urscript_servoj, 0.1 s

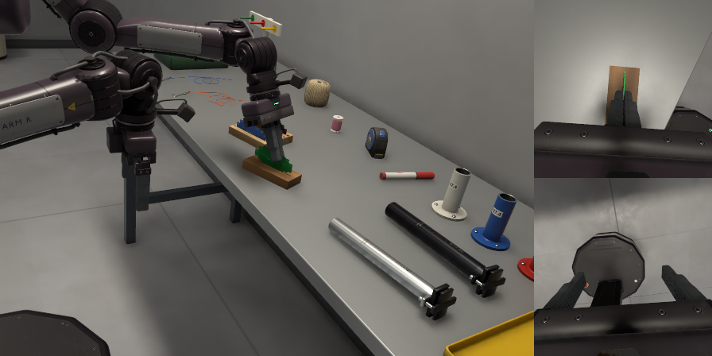R joints -27 11 -22 129 -2 -100 27, 281 -125 31, 0 0 -100, 0 -100 0, 110. L joints 37 -9 -21 56 -55 -63 16, 586 -91 53, 19 -38 -91, -90 -44 0, 1. Torso joints 770. Camera 113 -903 488, 43 77 -46, 90 -42 13
servoj([-0.4634, 0.1974, -0.3870, 2.2446, -0.0383, -1.7431, 0.4698]) # right
rq_move(0) # right
servoj([0.6508, -0.1584, -0.3711, 0.9793, -0.9645, -1.1024, 0.2720]) # left
rq_move(254) # left
set_torso([0.770])

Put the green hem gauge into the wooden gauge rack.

servoj([0.6542, -0.1664, -0.3531, 0.9915, -0.9905, -1.1249, 0.2881]) # left
rq_move(255) # left
